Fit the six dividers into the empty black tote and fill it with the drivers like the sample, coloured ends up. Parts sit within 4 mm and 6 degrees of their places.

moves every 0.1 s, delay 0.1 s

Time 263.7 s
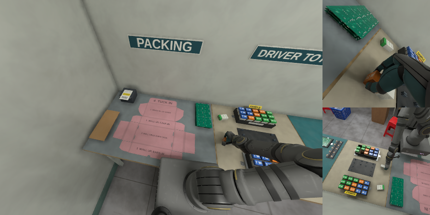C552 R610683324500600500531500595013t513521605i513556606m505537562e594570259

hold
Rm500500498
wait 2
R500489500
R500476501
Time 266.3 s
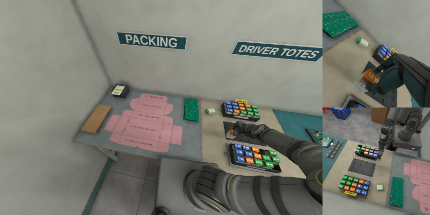C552 R610652324500600500531500595013t513521604i513556606m506537560e576555246

B483468500
B490482500
hold
hold
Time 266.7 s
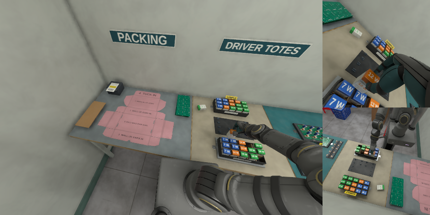C551 R610652324500600500531500595013t513521604i513556606m506537560e575555247

hold
hold
hold
R511500497501499505500
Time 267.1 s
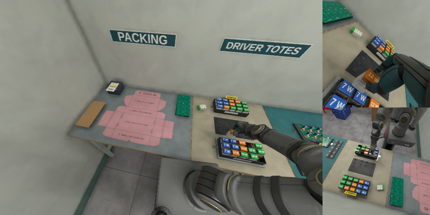C552 R610652324500600500531500595013t513521604i513556606m506537560e576555246

R524500492503498511500
R544500485506496519500
R556500480508495525500
R563501477508494528500
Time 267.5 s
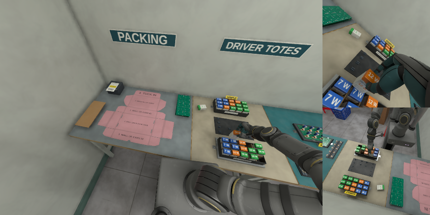C552 R617652322489599503529500596013t513521604i513556606m506537560e584562238

R562502477507494529500
R551503481505495524500
R537502486504496518500
R521501492502498510500
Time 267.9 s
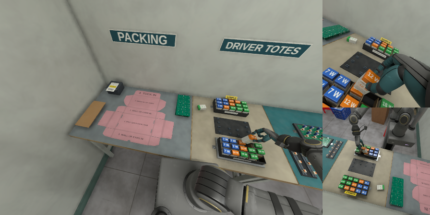C552 R636652314456589510522500597013t513521604i513556606m506537560e600586233

R509500497501499504500
hold
hold
hold
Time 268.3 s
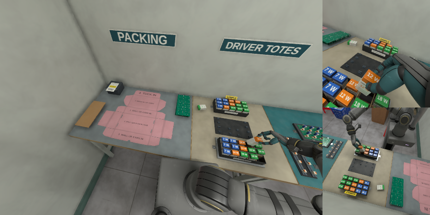C552 R642653312448585511520500598013t513521604i513556606m506537560e603592236

hold
R499499501498500495500t500506499i501494498m500500499
R498500503496500488500t500508499i501492498m500500497
R496500504494500480500t500509499i501492498
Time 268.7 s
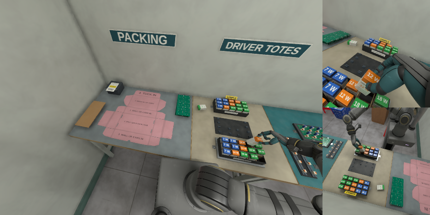C552 R642653312450586510520500598013t513521604i513556605m506537560e603592236

R495502506492500475500m500500497
R495508505493500478500t501508498m500500497
R496516504495500485500
R498524501498500492500m500500498
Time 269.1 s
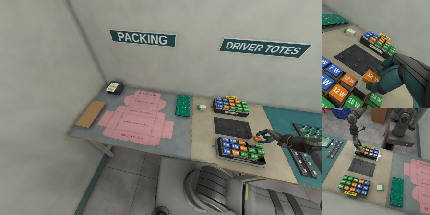C552 R641654313473596503521503598012t512522605i513556605m506537556e598581235

R500528500m500501498
R500528500
R500527500
R499525500
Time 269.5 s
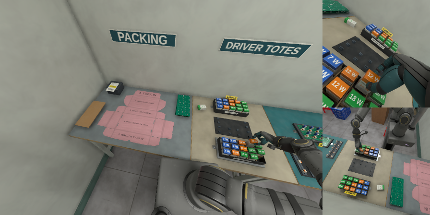C552 R641663313480598501521503598012t512522604i513556605m506538553e599583235

R499521499t501506499i501494499
R500513500t500502500i500498500
R500506500t500499500i500501500
Rt500499500i500501500
